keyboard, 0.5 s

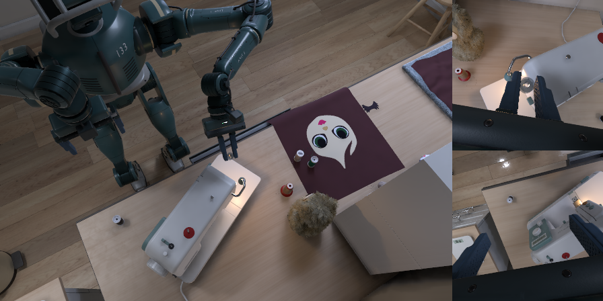R -288 692 338, 0 100 0, 87 0 49, 110. L 37 850 368, 21 71 -67, -95 0 -31, 19. Camera 1208, 3 91 41, 100 -3 0

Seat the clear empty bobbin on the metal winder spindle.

L> a79 r10 s89 e11 x5
